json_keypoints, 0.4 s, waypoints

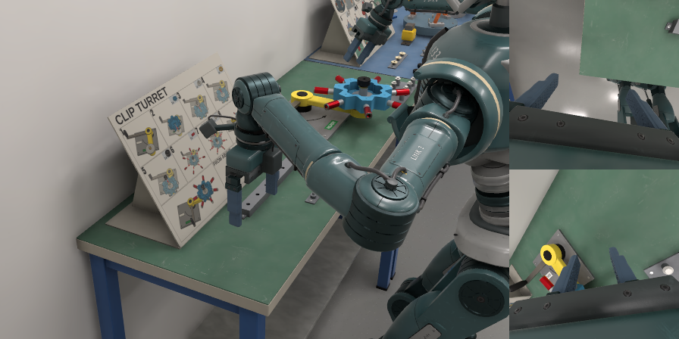R 510 -486 129, 42 19 -89, -35 -87 -35, 49. L 301 418 181, 1 0 -100, 0 -100 0, 110. Base. Camera -200 1233 798, 45 -74 -50, -85 -53 1
{"right": {"points": [460.6, -509.0, 235.4, 522.5, -456.1, 140.7, 498.5, -515.7, 116.7]}, "left": {"points": [300.2, 417.9, 300.8, 301.2, 352.6, 181.0, 301.1, 482.6, 180.7]}, "base": [0.0, 0.0, 0.000]}

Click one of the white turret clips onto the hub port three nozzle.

{"right": {"points": [358.1, -539.9, 193.5, 459.0, -504.6, 129.1, 447.5, -570.0, 111.8]}, "left": {"points": [300.2, 417.9, 300.8, 301.3, 352.6, 181.0, 301.2, 482.6, 180.7]}, "base": [0.0, 0.2, 0.000]}
